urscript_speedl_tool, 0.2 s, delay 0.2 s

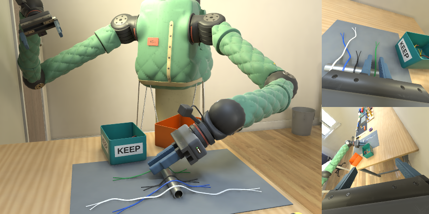R -409 45 1112, 43 55 -72, -90 33 -28, 110. L -15 325 685, -83 54 -15, -18 -1 98, 20. Camera 352, 0 25 97, 100 0 0

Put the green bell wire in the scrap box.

speedl(in_tool([0.000, 0.000, 0.001, 0.00, 0.00, 0.00]), a=5) # right
rq_move(0) # right
speedl(in_tool([0.000, 0.003, -0.001, 0.02, 0.01, 0.03]), a=5) # left
rq_move(254) # left
